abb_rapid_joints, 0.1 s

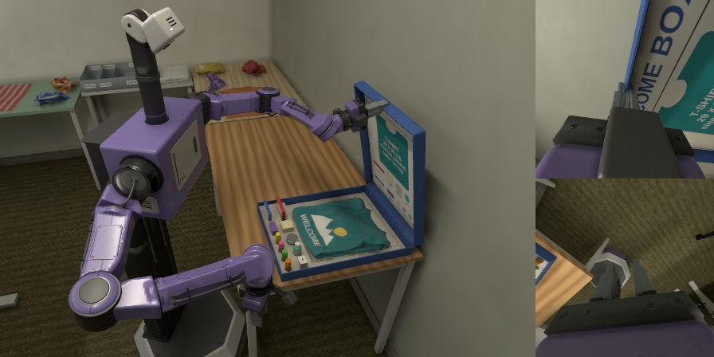R joints 54 76 115 117 46 102 14, 431 -334 203, 0 0 -100, -11 -99 0, 30. L joints 82 44 100 94 -46 89 153, 716 284 548, 86 43 27, 24 12 -96, 4. Torso joints 817. Base. Camera 569 -861 1056, -17 79 -59, 98 21 0
T_ROB_R: MoveAbsJ [54.0,76.3,115.2,116.7,46.4,102.4,13.6], vmax, fine, tool0;
T_ROB_R: g_MoveTo 29.8;
T_ROB_L: MoveAbsJ [82.2,44.4,100.1,94.4,-46.1,89.1,152.7], vmax, fine, tool0;
T_ROB_L: g_MoveTo 3.9;
Set_torso [817.4];
Set_base [0.0,0.0,0.0];

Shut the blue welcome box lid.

T_ROB_R: MoveAbsJ [53.9,76.5,115.3,116.8,46.4,102.3,13.6], vmax, fine, tool0;
T_ROB_L: MoveAbsJ [81.8,45.7,99.3,97.8,-48.6,91.3,152.3], vmax, fine, tool0;
T_ROB_L: g_MoveTo 4.9;
Set_base [-0.1,0.0,0.0];
